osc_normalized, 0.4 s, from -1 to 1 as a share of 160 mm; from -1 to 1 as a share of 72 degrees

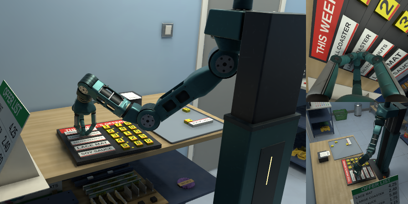R 472 362 826, 1 1 -100, -100 9 -1, 0, tips 0 -8 152, 7 4 152, -6 3 152. Base. Camera -674 781 1377, 79 -52 -32, -54 -84 5

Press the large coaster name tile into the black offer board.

[-0.009, 0.006, 0.133, 0.000, 0.000, 0.000, 0.84, 0.000, 0.081, -0.046, -0.101, -0.059, -0.078, 0.104, -0.055, -0.074, 0.000, 0.000, 0.000]
